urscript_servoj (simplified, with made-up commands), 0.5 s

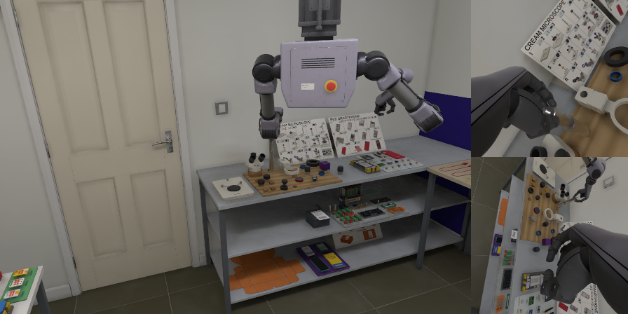R joints 11 44 126 66 -95 -60, 458 -353 1213, 34 -25 -91, 11 97 -23, 4, tips 15 33 108, 22 60 109, 5 44 74, -11 40 66, -27 38 59. L joints 21 1 78 0 -62 1, 604 279 1019, 0 0 -100, -100 -2 0, 15, tips 15 -32 124, 22 -61 125, 5 -64 125, -12 -43 56, -28 -40 51. Torso joints 762. Base. Camera -1480 -14 1639, 92 23 -33, 23 -97 -5
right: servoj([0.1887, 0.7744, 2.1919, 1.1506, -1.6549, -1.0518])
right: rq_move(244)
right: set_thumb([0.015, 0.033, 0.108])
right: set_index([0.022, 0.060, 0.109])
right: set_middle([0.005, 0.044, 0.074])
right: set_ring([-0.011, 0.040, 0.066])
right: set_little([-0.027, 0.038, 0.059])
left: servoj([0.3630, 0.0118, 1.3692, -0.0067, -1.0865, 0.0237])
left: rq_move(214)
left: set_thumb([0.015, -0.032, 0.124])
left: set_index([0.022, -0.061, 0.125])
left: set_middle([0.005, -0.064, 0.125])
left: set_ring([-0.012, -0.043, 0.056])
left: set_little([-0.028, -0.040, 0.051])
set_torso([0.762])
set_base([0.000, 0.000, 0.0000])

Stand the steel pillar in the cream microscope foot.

right: servoj([0.1899, 0.7715, 2.1909, 1.1484, -1.6568, -1.0529])
right: set_thumb([0.015, 0.032, 0.109])
right: set_index([0.022, 0.061, 0.109])
right: set_ring([-0.012, 0.040, 0.065])
left: servoj([0.3879, 0.0271, 1.6185, -0.0572, -1.3626, 0.1243])
left: rq_move(254)
left: set_thumb([0.020, -0.070, 0.104])
left: set_index([0.020, -0.041, 0.116])
left: set_middle([0.005, -0.042, 0.115])
left: set_little([-0.027, -0.039, 0.051])
set_base([0.000, 0.000, 0.0001])
